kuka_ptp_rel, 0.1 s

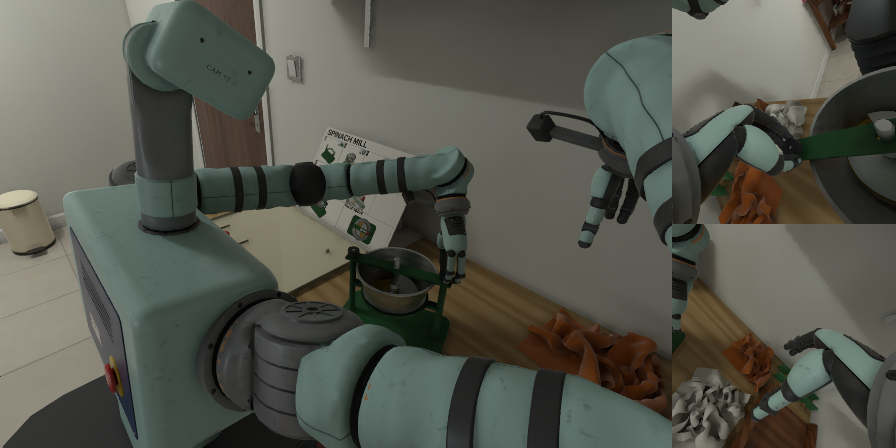R joints 80 99 -31 112 130 -109 74, 442 -348 396, 0 0 -100, 100 0 0, 81, tips 13 -10 103, 18 89 104, 3 89 105. L joints 92 8 -49 49 136 -108 -34, 488 -130 176, 0 0 -100, 58 81 0, 18, tips 13 -22 104, 18 -54 105, 3 -52 105. Torso joints 231. Base. Camera -69 -441 629, 57 65 -50, 75 -66 0

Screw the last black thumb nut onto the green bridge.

L: PTP_REL {A1 0.17, A2 -0.18, A3 0.07, A4 -0.49, A5 0.32, A6 -0.45, A7 -0.36}
L: GRIP(3.2)
